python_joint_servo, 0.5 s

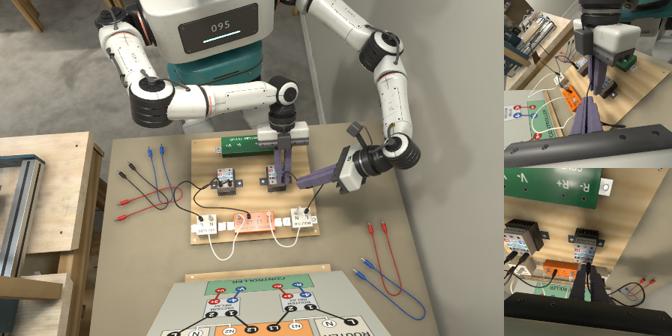R joints 104 -3 -108 94 -108 84 -63, 492 39 89, 53 -16 -84, 30 96 0, 10. L joints 81 27 -73 57 -59 90 66, 537 73 140, -26 -66 -71, -63 67 -39, 2. Torso joints 306. Base. Camera 780 -145 930, -38 13 -91, 36 93 -2
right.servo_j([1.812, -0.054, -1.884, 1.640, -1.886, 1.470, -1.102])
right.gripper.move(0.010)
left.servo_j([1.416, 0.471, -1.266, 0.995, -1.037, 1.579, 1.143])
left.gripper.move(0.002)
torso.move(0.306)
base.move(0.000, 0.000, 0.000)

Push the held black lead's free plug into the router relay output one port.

right.servo_j([1.789, -0.059, -1.904, 1.631, -1.901, 1.450, -1.097])
right.gripper.move(0.000)
left.servo_j([1.416, 0.466, -1.266, 0.982, -1.036, 1.584, 1.138])
left.gripper.move(0.000)
